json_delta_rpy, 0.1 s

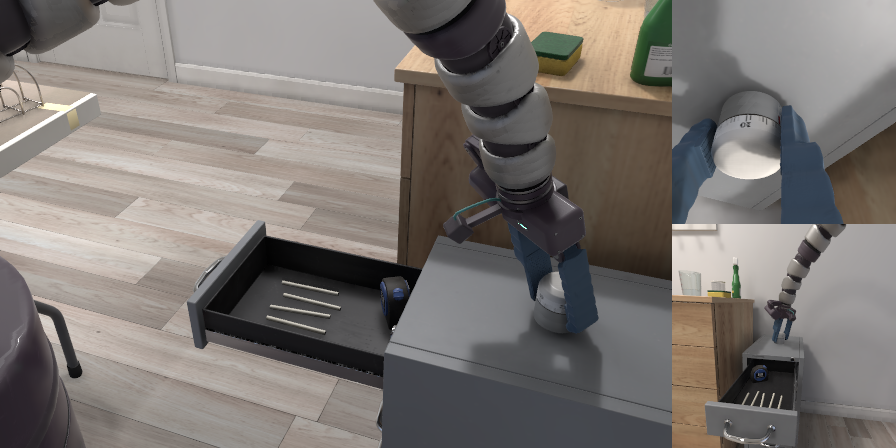R 737 95 134, 34 1 -94, -3 100 0, 61. Camera 202 -450 720, 33 77 -55, 92 -40 -2

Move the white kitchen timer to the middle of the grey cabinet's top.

{"arm": {"position": {"x": -0.2, "y": 0.0, "z": -1.6}, "grip": 0.45}}
